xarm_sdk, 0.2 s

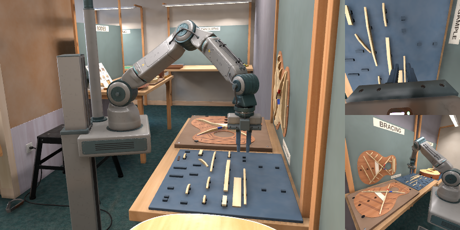R 483 -386 99, 0 2 -100, 96 -27 -1, 20. Base. Camera 134 -1399 482, 10 97 -24, 99 -11 -3
arm.set_servo_cartesian([482.9, -386.1, 99.3, -179.6, -0.9, 74.6])
arm.set_gripper_position(155)
base.move(0.0, 0.0, 0.0)

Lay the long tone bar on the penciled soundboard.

arm.set_servo_cartesian([476.8, -416.8, 96.2, -180.1, -0.9, 72.6])
